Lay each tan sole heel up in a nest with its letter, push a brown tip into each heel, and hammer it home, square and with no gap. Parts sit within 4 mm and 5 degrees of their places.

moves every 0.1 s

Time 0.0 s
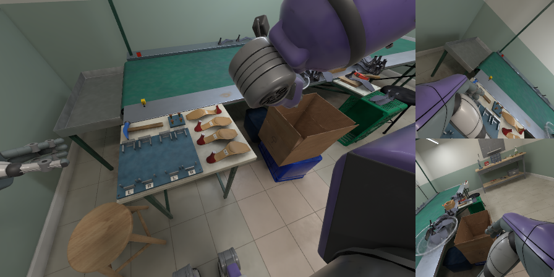C551 R542555337497564577599510495096t515488623i521606624m504606625r487607622e569474295 L422561291570534563572468438096t515512623i521394624m504394625r487393622e419597201 E478551

hold
B503501495
B511503482
B522505464
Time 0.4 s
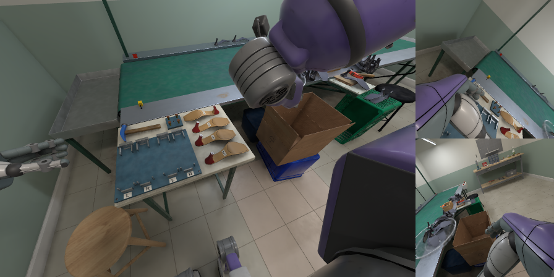C551 R542555337497564577599511495096t515488623i521606624m504606625r487607622e568474296 L422561291570534563572468438096t515512623i521394624m504394625r487393622e420597199 E478551

B531506449
B538507438
B540507436
B539507438
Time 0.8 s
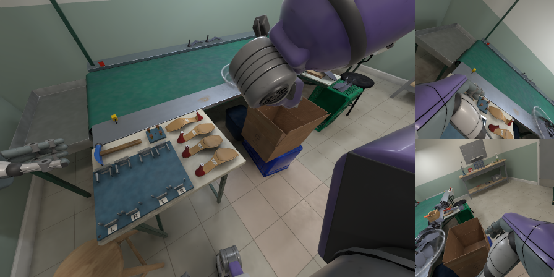C551 R542555337497564577599510495096t515488623i521606624m504606625r487607622e569474294 L422561291570534563572468438096t515512623i521394624m504394625r487393622e421597197 E479551

B534507445
B525505458
B514503475
hold
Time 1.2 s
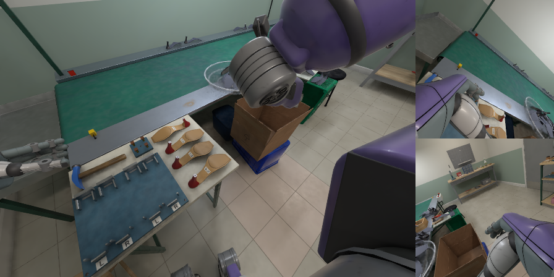C551 R542555337497564577599510495096t515488623i521606624m504606625r487607622e569474294 L422561291570534563572468438096t515512623i521394624m504394625r487393622e420597200 E478551

hold
hold
hold
hold
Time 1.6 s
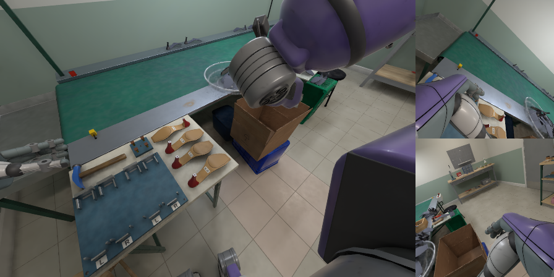C551 R542555337497564577599510495096t515488623i521606624m504606625r487607622e569474295 L422561291570534563572468438096t515512623i521394624m504394625r487393622e419597201 E478551

hold
hold
R500502500 L500502500
R500508500e499507502 L499508500e490499487
R500517500499500500500e499516502 L499518501499500500500e471491466
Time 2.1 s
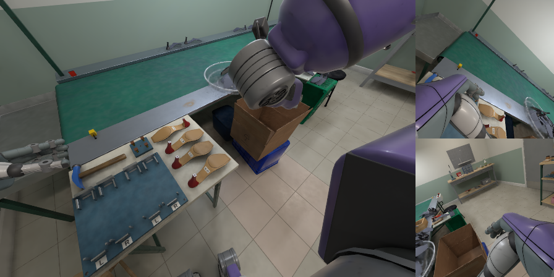C551 R542556337497564577599510495096t515488623i521606624m504606625r487607622e569474295 L422561291570534563572468438096t515512623i521394624m504394625r487393622e418596198 E478551

R500523500e498521503 L500528500498500499500e474497467
R499525500e496523505 L500534500497500498500e492511482
R500525502e496522506 L500534501497500498500e502520493
R500523502499500499500e497521505 L500529501e502520497
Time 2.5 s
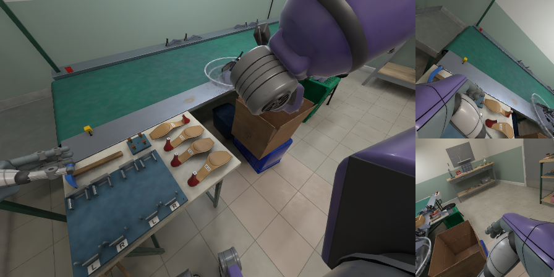C551 R543558335497565576599510495096t515488623i521606624m504606625r487607622e568474295 L422566289570535562571464439096t515512623i521394624m504394625r487393622e413590187 E478551

R500524501e498522506 L500526500498500499500e500519498
R499522501498500499500e500522504 L500522499e498518500
R500513501e503515500 L500512500499500500500e495514503
R500504500
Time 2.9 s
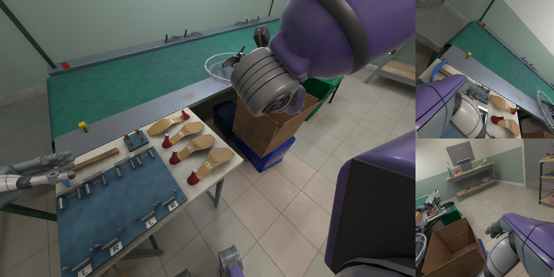C551 R544558334498567575599509495096t515488623i521606624m504606625r487607622e569474295 L423566287571536561571462440096t515512623i521394624m504394625r487393622e413589185 E478551

L500500500
hold
hold
hold
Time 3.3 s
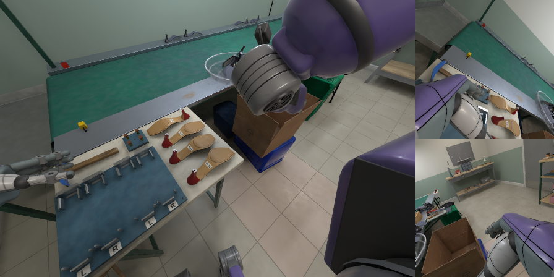C551 R544557334498566575599509495096t515488623i521606624m504606625r487607622e569474295 L423566287571536561571462440096t515512623i521394624m504394625r487393622e413589185 E478551

E508500
E532499
E564498
E592497
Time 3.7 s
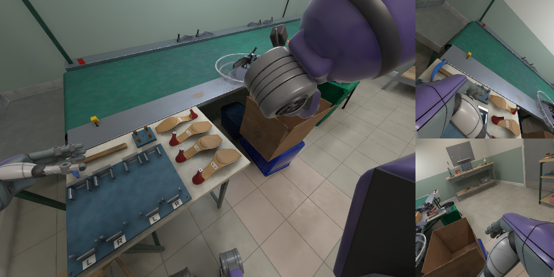C551 R554557328506567574598509484096t515488623i521606624m504606625r487607622e575474287 L429566295577536553564462433096t515512623i521394624m504394625r487393622e408589194 E485551

E603497
E592497
E562498
hold
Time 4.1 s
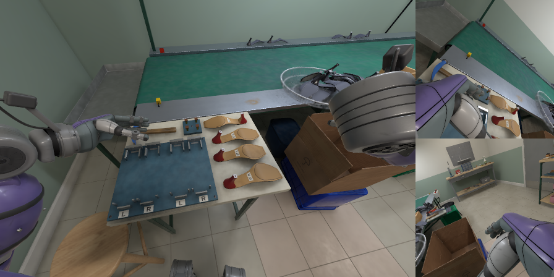C550 R587558299534567566584509447096t515488623i521606624m504606625r487607622e591474252 L459567317591536519533462413096t515512623i521394624m504394625r487393622e401589232 E507550

hold
hold
hold
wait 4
Li501500500m501500500r500516501
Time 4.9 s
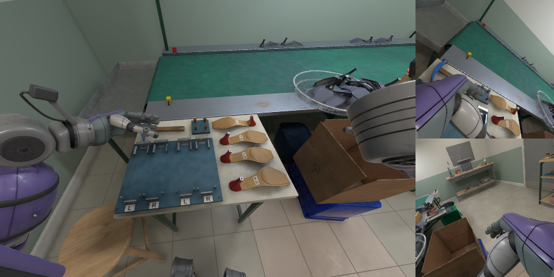C550 R590558295537567565582509444096t515488623i521606624m504606625r487607622e592474248 L463567318592536515529462412096t515512623i521394624m504394625r487393622e401589236 E510550

Li502500500r500543492
Lm502500500r502562465
Li502500500r503548448
hold
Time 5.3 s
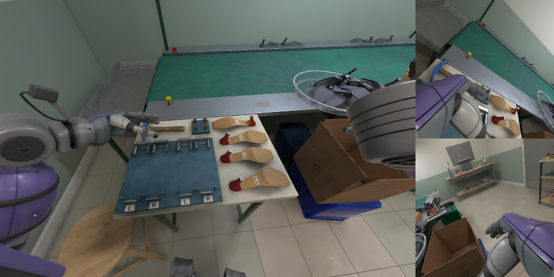C550 R590558295537567565582509444096t515488623i521606624m504606625r487607622e592474248 L463567318592536515529462412096t515512623i523395624m506394625r489456590e401589236 E510550

hold
Lr500501493
L500500501t500499500i500504501m500502500r500500495
R501500499501501502500 L499503507503500503500t500495501i500505501m500505500
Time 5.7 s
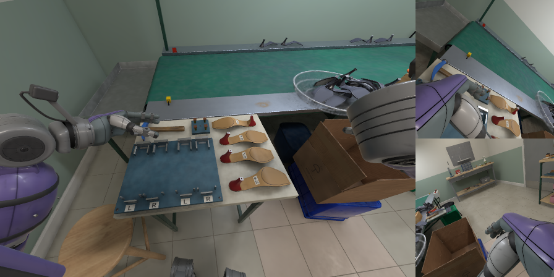C550 R590558295537567565582509444096t515488623i521606624m504606625r487607622e592474248 L463567318592536515529462412096t515512623i524396625m506394625r490460568e401589236 E510550

R503501499501502505500e515508490 L499508516508501507500
R505501497502504509500e527515481 L500512523511501510500t500494501i500502500m500501500
R508501496503506513500e530517474 L502516527512501513500t500499501m500502500
R509501495503507515500e528516469 L509521529510502514500
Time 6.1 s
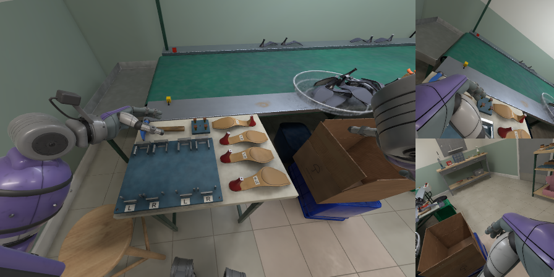C550 R592558294532569565577521439096t515488623i521606624m504606625r487607622e601479241 L463572328587546519532479407092t515506624i524400625m506398625r490460566e402589240 E510550

R509502495503508516500 L517526530508504515500t500501500
R509502495504508516500 L527528527505505515500
R509502495505509516500 L536529523503506515500
R509502496505509516500 L542528517500506515500
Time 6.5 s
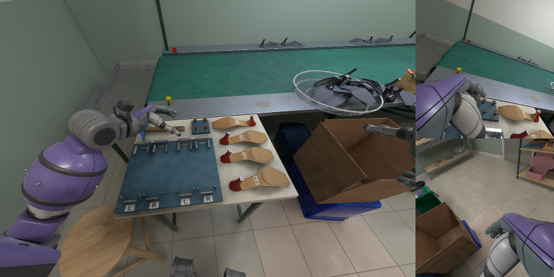C550 R595559292524572566561541433096t515488623i521606624m504606625r487607622e611487227 L473584339576562518527494404092t515507624i524400625m506400625r490460566e407591252 E510550

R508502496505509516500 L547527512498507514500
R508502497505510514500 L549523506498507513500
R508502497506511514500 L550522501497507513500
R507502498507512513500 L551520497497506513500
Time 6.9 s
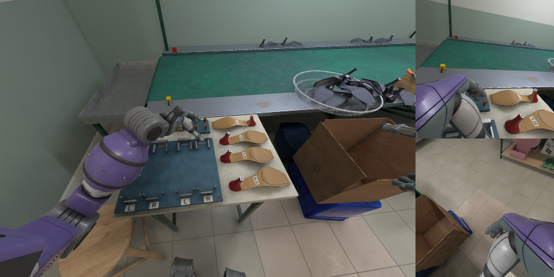C550 R599560290517571568540559429096t515488623i521606624m504606625r487607622e618499216 L494596342563577508518495402092t515507624i524400625m506400625r490460566e421593265 E510550

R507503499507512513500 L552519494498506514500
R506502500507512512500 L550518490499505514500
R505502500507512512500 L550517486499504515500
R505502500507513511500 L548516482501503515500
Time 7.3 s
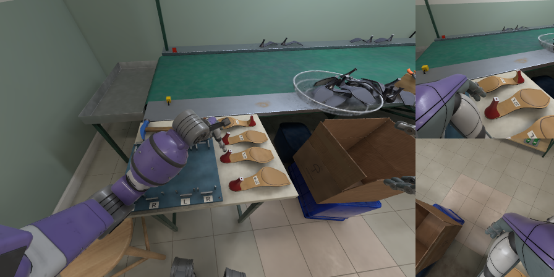C550 R601560290517566573514571431096t515488623i521606624m504606625r487607622e622513210 L515604337546589502511496401092t515507624i524400625m506400625r490460566e439594273 E510550

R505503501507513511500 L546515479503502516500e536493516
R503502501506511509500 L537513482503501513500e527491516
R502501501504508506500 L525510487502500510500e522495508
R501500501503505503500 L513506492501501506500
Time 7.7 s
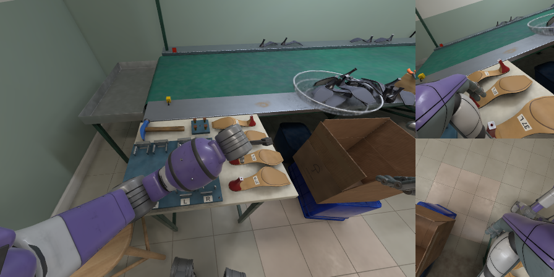C550 R603561291520563575493577437096t515488623i521606624m504606625r487607622e623528209 L530610330527596505510502401092t515507624i524400625m506400625r490460566e453592278 E510550

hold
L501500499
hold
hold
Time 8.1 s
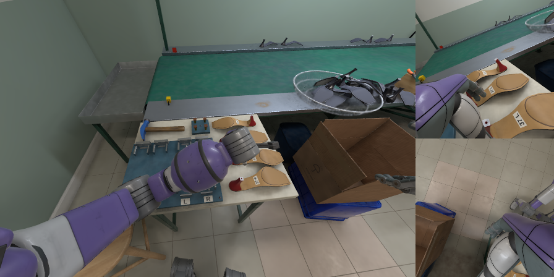C550 R603561291521562576492578438096t515488623i521606624m504606625r487607622e623530209 L532610329525597505509503400092t515507624i524400625m506400625r490460566e454592279 E510550

L508502498
L519503496
L524503495500499500500
L523503496
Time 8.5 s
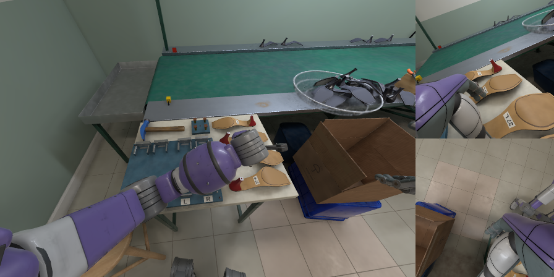C550 R603561291521562576492578438096t515488623i521606624m504606625r487607622e623530209 L538611327525597505509503400092t515507624i524400625m506400625r490460566e460591278 E510550

L515502497
hold
hold
L502507501t500498500i500502500m500502500
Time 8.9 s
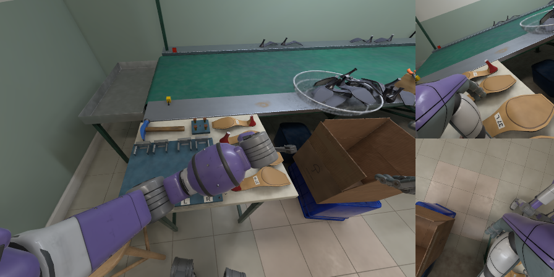C550 R603561291521562576492578438096t515488623i521606624m504606625r487607622e623530209 L542612327525597505510503401092t515507624i524400625m506400625r490460566e464591278 E510550

L504514501t500493500i500508500m500507500
L505518501t500488500i500512500m500512500
L505518501t500489500i500512500m500512500
L504517500t500489500i500512500m500512500e499501498
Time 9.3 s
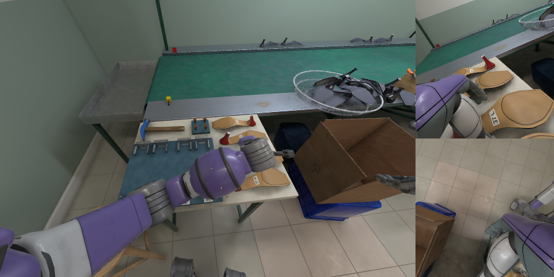C550 R603561291521562576492578438096t515488623i521606624m504606625r487607622e623530209 L544619327525597505510503401070t515496625i524412625m506411625r490460566e464592276 E510550

L503514500t500489500i500512500m500512500
L501508501t500489500i500512500m500512500
Lt500490500i500511500m500512500
Lt500491500i500499500m500505500
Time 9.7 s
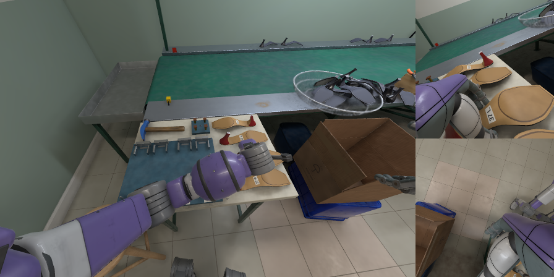C550 R603561291521562576492578438096t515488623i521606624m504606625r487607622e623530209 L545623327525597505510503401045t515485625i524425626m506425625r490460566e464592275 E510550

Lt500503500
L500500500t500497499i499503499m500501499
Lt500494498i499508499m500505498r500499498
Lt501488498i499509499m500506498r500500497
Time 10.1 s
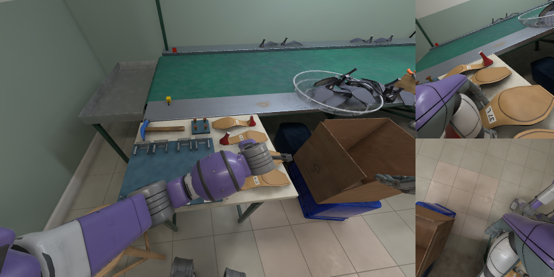C550 R603561291521562576492578438096t515488623i521606624m504606625r487607622e623530209 L545623327525597505510503401044t515485624i523425625m506426625r490460566e464592275 E510550

Li500506499m500505499r500500497
L500497500t501488499i500507499m500505499r500500497
R501500500501503502500 L500487500r500500497
R502501501503507504500 L500475500r500500497
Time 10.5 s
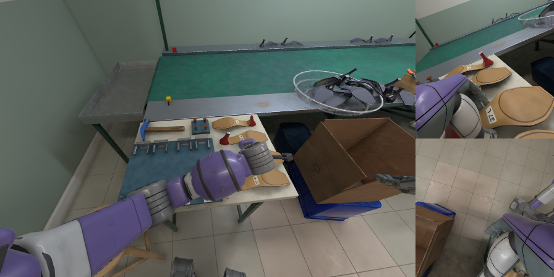C550 R603561291522562576490579439096t515488623i521606624m504606625r487607622e623531209 L545620327525597505510503401043t515485624i524426625m506427625r490460561e465592276 E510550

R502501503505510507500 L500464500r500500497
R502501504507513509500 L495458500500502500500e500491513
R503502504507514509500 L480466499500508500500r500499497e481495513
R502502504507515509500 L465478499500514500500e460500509
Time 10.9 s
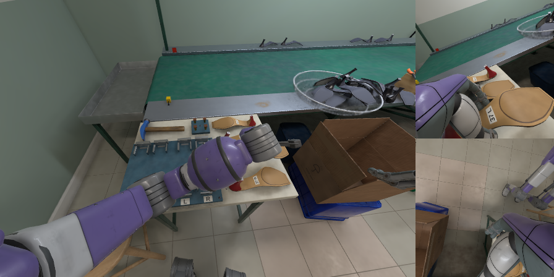C550 R604562292528558577470581450096t515488623i521606624m504606625r487607622e622541209 L541605327526597504504503400043t515485624i524426625m506427625r490459558e462589280 E510550

R501501505507515509500 L456491498499517499500e447502503
R501501506507515509500 L452498498499519499500r500499499
R501502506507515509500 L452501497500519500500
R501501506507515509500 L452501497500519500500
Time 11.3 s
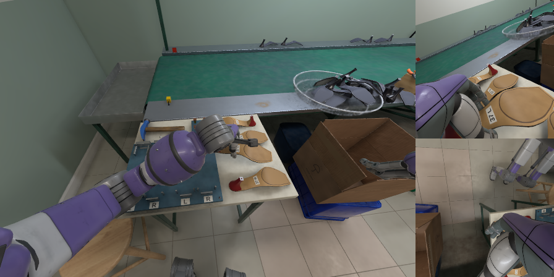C550 R605562295538554575450580467096t515488623i521606624m504606625r487607622e620548209 L522603326526596497478503402043t515485624i524426625m506427625r490458556e439590280 E510550

R501501507507515509500 L453501497499519499500r500499499
R501501508507515509500 L454501498499519499500e442482490
R501501508506515509500 L453502498500519500500e443477489
R500501508507515509500 L452502498500518500500
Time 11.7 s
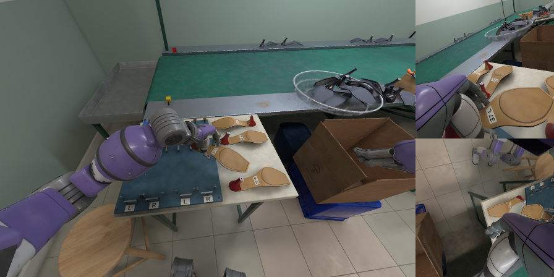C550 R606563298547553571434574489096t515488623i521606624m504606625r487607622e619552210 L501604325525596489451503413043t515485624i524426625m506427625r490457555e413582276 E510550

R500501508507514509500 L453501498499518499500
R500501508507514509500 L453501498499519499500
R500501509506515509500 L452501497499519500500
R499501510507514510500 L453501497499519500500
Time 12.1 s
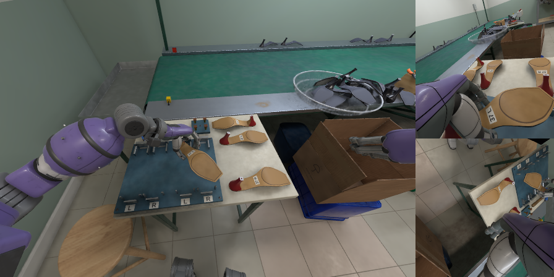C550 R607563301555553565424564512096t515488623i521606624m504606625r487607622e618556211 L481604323521596483429503430043t515485624i524426625m506427625r490457555e395570269 E510550

R500500510507514510500 L453501498499519499500
R500500510507514510500 L454501498499519499500
R500500510507514510500 L454501497500519500500
R499501510508514510500 L453501496500519500500
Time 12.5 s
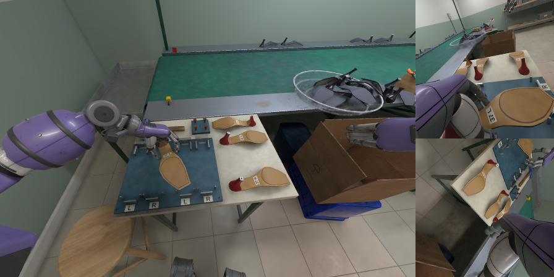C550 R607563305560555558421550534096t515488623i521606624m504606625r487607622e616561213 L460605322516596477413503452043t515485624i524426625m506427625r490457555e386561264 E510550

R499501510508513510500 L453501496499519500500
R499500511508513510500 L454501497499519500500
R500500511508513510500 L455503497500519500500
R499500510508513510500 L458505497500518500500
